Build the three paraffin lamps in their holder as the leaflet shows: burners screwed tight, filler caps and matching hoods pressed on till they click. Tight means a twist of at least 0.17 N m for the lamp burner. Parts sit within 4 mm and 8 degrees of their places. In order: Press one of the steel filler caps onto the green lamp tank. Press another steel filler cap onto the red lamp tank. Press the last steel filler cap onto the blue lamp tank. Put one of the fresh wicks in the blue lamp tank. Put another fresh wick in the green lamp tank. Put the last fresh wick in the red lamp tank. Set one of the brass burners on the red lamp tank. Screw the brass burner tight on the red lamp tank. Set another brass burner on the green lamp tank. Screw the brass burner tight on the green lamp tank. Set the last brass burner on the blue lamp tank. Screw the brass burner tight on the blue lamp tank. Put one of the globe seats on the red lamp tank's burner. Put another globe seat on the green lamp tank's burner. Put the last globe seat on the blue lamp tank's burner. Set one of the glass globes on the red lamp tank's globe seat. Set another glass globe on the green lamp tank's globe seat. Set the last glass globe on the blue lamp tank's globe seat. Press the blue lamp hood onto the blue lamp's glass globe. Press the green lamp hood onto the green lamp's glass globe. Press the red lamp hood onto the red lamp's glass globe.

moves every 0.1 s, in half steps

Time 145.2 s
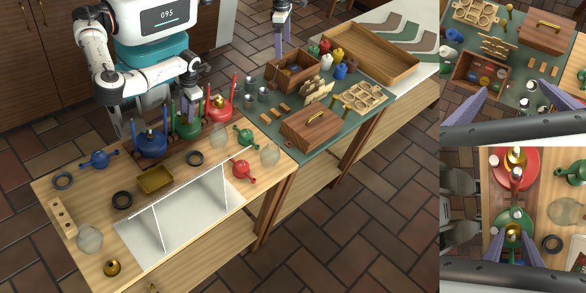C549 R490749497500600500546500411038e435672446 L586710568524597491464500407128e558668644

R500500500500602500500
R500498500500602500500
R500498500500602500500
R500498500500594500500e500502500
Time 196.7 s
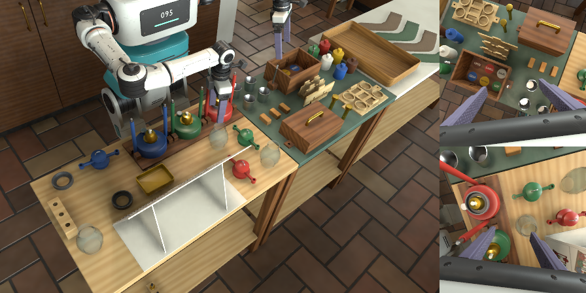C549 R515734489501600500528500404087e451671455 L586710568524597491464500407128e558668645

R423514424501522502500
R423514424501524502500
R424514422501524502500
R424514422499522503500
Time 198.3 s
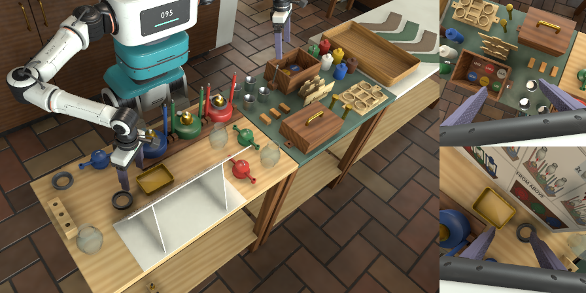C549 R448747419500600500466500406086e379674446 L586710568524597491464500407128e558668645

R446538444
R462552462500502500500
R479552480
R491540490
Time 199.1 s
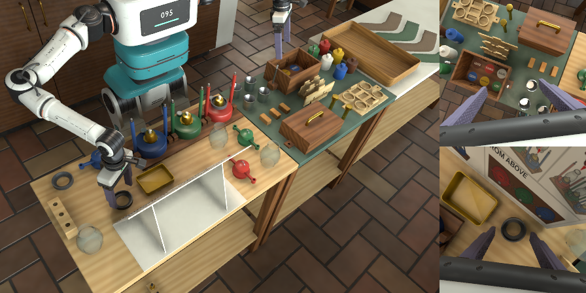C549 R440759412500600500464500407086e376677447 L586710568524597491464500407128e558668645

R499502498
R501514497
R501528497
R500534500
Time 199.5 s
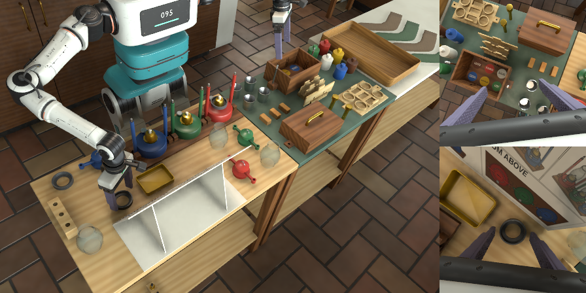C549 R440763412500600501464500407086e376678447 L586710568524597491464500407128e558668645

R500530500
R500518500
R500506500
hold
R500498500500500500479
hold
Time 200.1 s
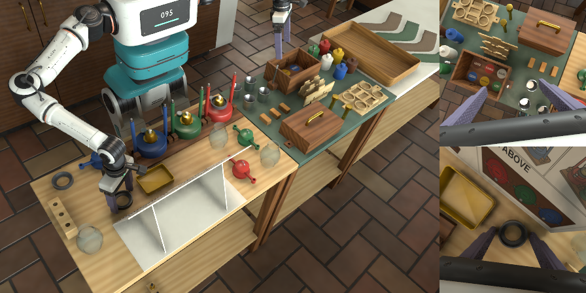C549 R440766412500600500464500407086e377680447 L586710568524597491464500407128e558668644

hold
hold
hold
hold
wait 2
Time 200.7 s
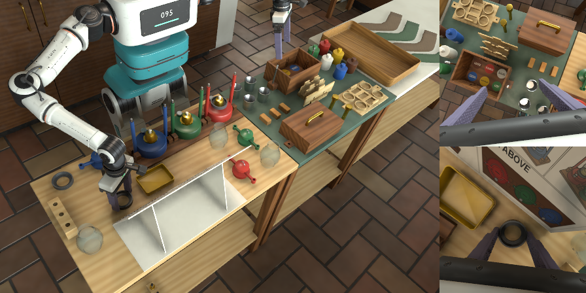C549 R440766412500600500464500407069e377680447 L586710568524597491464500407128e558668644

R500486500e499488498
R503468501
R513450513500498500500
R524438528500494500500
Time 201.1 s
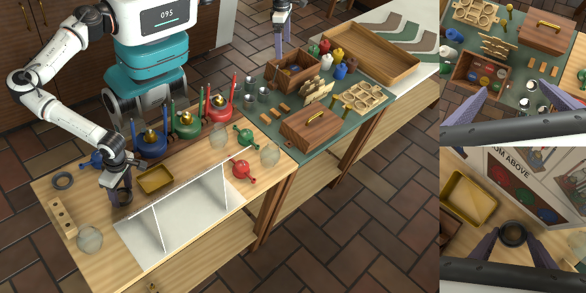C549 R442760413500600500465500406069e376677447 L586710568524597491464500407128e558668644

R540444546500490500500
R554460562501486502500
R564472574501480502500
R567476577502476499500
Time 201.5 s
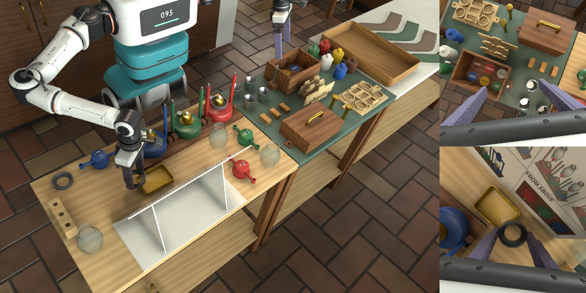C549 R453750426500600499475499403069e381675445 L586710568524597491464500407128e558668644

R568478579502474499500
R568478579502472499500e554494485
R568476579500470500500
R568476579500470500500
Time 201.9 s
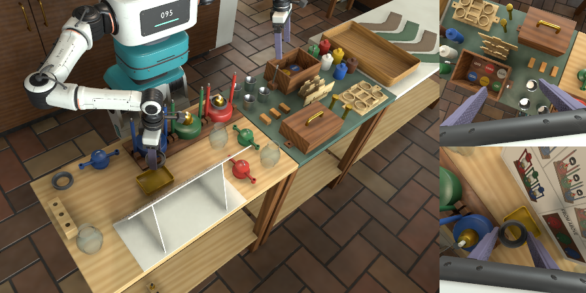C549 R468745443500600500497500400069e393675442 L586710568524597491464500407128e558668644

R568478579502470499500
R567478577502470499500
R569478576500470500500
R568478579500470500500
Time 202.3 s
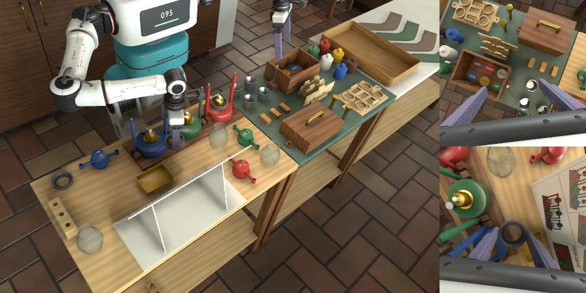C549 R483740461499600499520500402069e411674441 L586710568524597491464500407128e558668644

R566478579502472499500
R562476579502474499500
R546478584501478497500
R527480588499480498500
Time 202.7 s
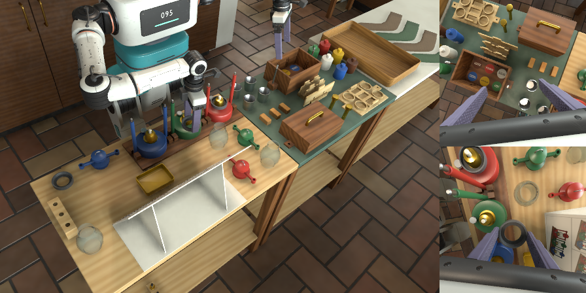C549 R496735479500600500539500408069e429673444 L586710568524597491464500407128e558668644

R496480585500484500500
R472482576502488499500e519488506
R468498557502494499500
R474514536
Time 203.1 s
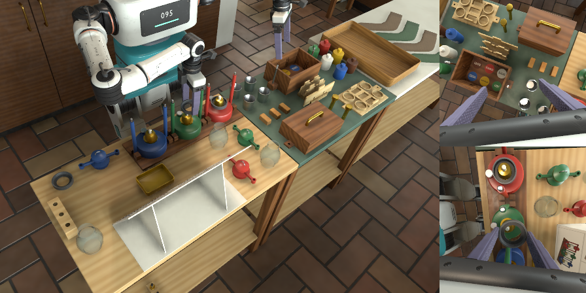C549 R492732495501600499548499412069e435671446 L586710568524597491464500407128e558669644

R487526517
R496530506
R498520501
R500506500
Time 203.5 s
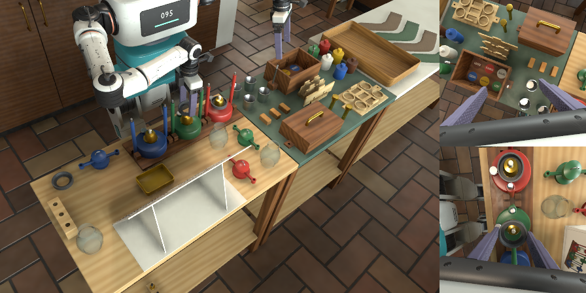C549 R490737498500600500547500412069e435674446 L586710568524597491464500407128e558669644

hold
hold
R499508498
R499520498
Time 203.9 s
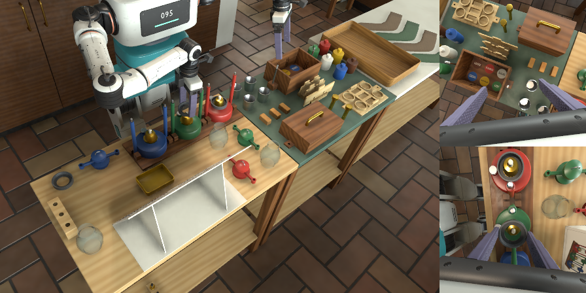C549 R490738498500600500547500412069e435675446 L586710568524597491464500407128e558669644

R499534498
R499542498
R499540498
R499532498
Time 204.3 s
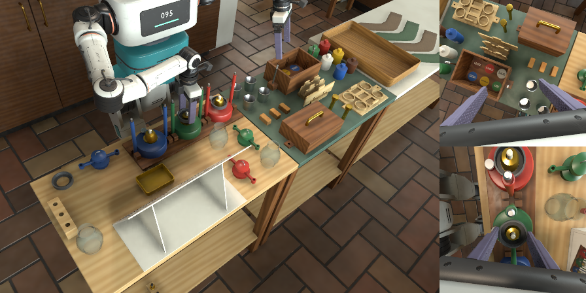C549 R490747497500600500547500412069e434679447 L586710568524597491464500407128e558669644

R500524500
R500520500
R500512500
hold
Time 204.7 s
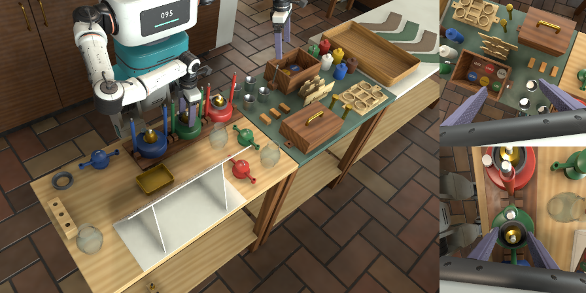C549 R490750497500600500547500412069e434681447 L586710568524597491464500407128e558669644

hold
R500500500500500500514
hold
hold
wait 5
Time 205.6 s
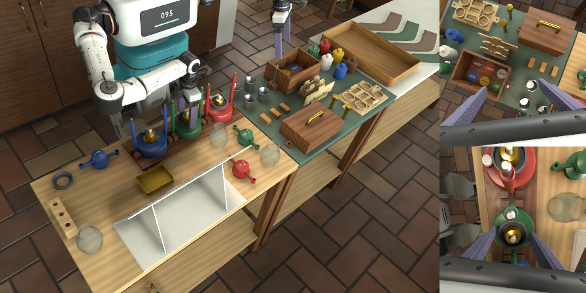C549 R490750497500600500547500412083e434681447 L586710568524597491464500407128e558669644

R500486500
R497468497
R488454489
R476450478
